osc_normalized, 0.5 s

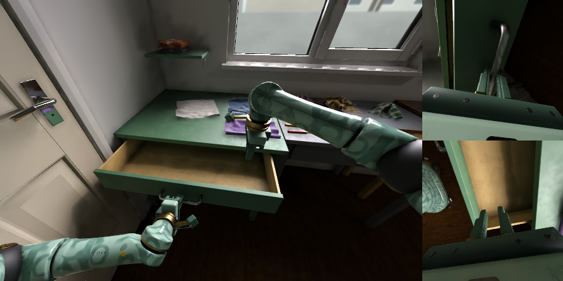R 637 -66 850, 7 4 -100, 100 3 7, 22. L 527 176 671, 87 1 -49, -49 0 -87, 12. Base. Head 8 38. Camera 234 13 1212, 78 11 -62, 14 -99 0

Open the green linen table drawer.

[0.000, 0.000, 0.000, 0.000, 0.000, 0.000, 0.59, -0.082, -0.001, 0.000, 0.000, 0.000, 0.000, 1.00, 0.000, 0.000, 0.000, 0.000, 0.000]
